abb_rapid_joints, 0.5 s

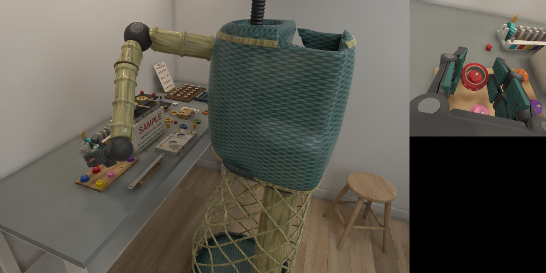R joints 102 -21 55 102 -125 -96 -34, 585 287 949, 82 -21 -53, -25 -97 -1, 44. Torso joints 753. Base. Camera -202 945 1575, 36 -79 -49, -91 -42 2
MoveAbsJ [102.2,-21.3,55.2,102.5,-124.5,-95.5,-33.6], vmax, fine, tool0;
g_MoveTo 44.2;
Set_torso [752.7];
Set_base [0.0,0.0,0.0];

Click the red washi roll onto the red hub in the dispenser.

MoveAbsJ [98.8,-18.9,54.8,101.5,-128.5,-96.2,-35.4], vmax, fine, tool0;
g_MoveTo 30.7;
